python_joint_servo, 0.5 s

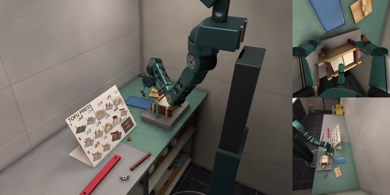R joints 36 26 95 19 -105 102, 458 -300 164, -6 -41 -91, -70 -63 33, 97, tips 0 -67 152, 45 26 152, -45 26 152. Torso joints 785. Base. Camera -171 987 1001, 40 -75 -53, -89 -47 -1
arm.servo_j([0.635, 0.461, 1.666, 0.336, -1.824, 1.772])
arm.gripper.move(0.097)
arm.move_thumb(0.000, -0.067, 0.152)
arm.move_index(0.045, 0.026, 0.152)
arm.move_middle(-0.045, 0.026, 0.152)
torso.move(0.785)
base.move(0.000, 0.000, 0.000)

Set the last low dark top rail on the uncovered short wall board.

arm.servo_j([0.393, 0.399, 1.721, 0.345, -1.905, 1.862])
arm.gripper.move(0.055)
arm.move_thumb(0.000, -0.045, 0.152)
arm.move_index(0.026, 0.015, 0.152)
arm.move_middle(-0.025, 0.014, 0.152)
